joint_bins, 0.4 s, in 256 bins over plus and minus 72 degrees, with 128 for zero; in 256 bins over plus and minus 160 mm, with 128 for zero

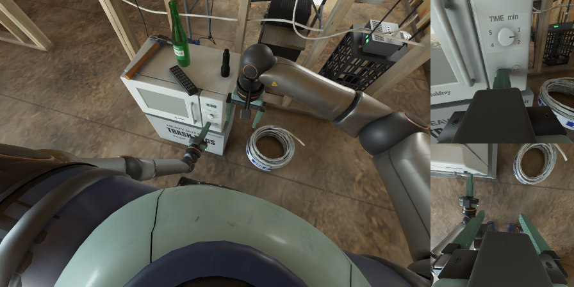R joints 69 7 -79 87 -111 97 -103, 410 25 603, 0 0 -100, 0 -100 0, 80. L joints 16 15 -72 40 -101 -59 156, 488 176 379, 99 -9 -5, -9 -100 -1, 0. Torso joints 80. Camera 97 18 1077, 40 12 -91, 30 -95 0

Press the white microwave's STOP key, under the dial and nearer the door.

128 128 128 128 128 128 128 255 124 135 125 137 125 127 128 131 128
